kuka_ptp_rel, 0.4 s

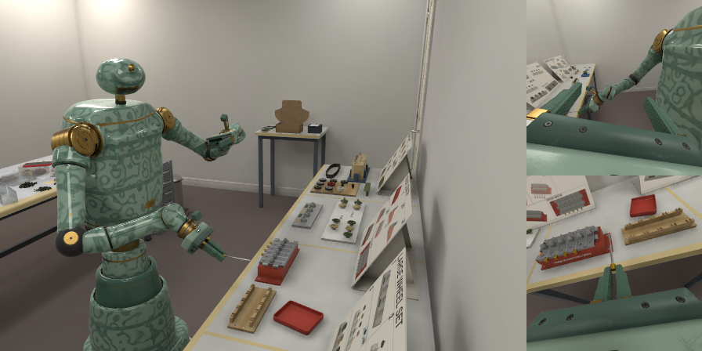R joints 24 33 -44 112 12 -73 -101, 538 -186 874, 84 2 -55, 0 -100 -5, 8. L joints 32 50 -19 125 -69 70 -87, 361 107 1157, -10 -99 -7, -96 11 -25, 110. Torso joints 341. Base. Camera 1032 -1188 1469, -32 90 -28, 94 33 -1

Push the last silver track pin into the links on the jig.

R: PTP_REL {A1 1.07, A2 -9.95, A3 -5.33, A4 -8.14, A5 -10.32, A6 -1.36, A7 2.63}
R: GRIP(0.0)
L: PTP_REL {A1 0.05, A2 -0.02, A3 -0.05, A4 0.05, A5 -0.06, A6 -0.06, A7 0.09}
